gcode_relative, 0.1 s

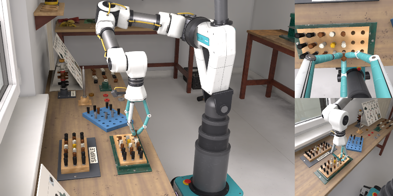R 393 67 76, 0 0 -100, -58 -81 0, 8, tips 0 -10 199, 9 5 199, -9 5 199. Base. Camera 690 1234 700, -26 -89 -37, -96 27 2

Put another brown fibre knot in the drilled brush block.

G91 G1 X-0.1 Y-0.3 Z0.0 A0.0 B0.0 C0.0 S0.0
